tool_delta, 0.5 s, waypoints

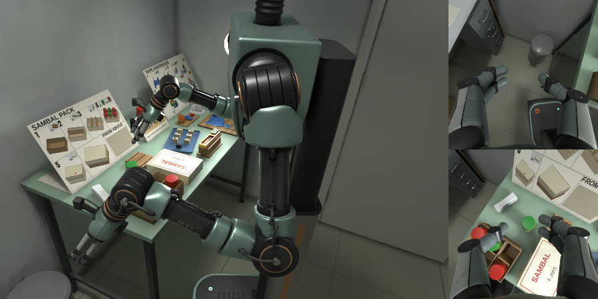R -302 616 1041, -56 82 -9, -16 0 99, 50, tips 0 -34 145, 12 33 147, -12 33 146. L -295 616 517, -57 82 7, 12 0 99, 50, tips 0 34 145, 12 -33 147, -12 -33 147. Base. Camera 847, 3 54 84, 100 -6 0

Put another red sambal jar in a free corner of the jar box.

R500500500500500500501t500500500i500500500m500499500 L500500500500500500501t500500500i500500500m500500500 B503438433
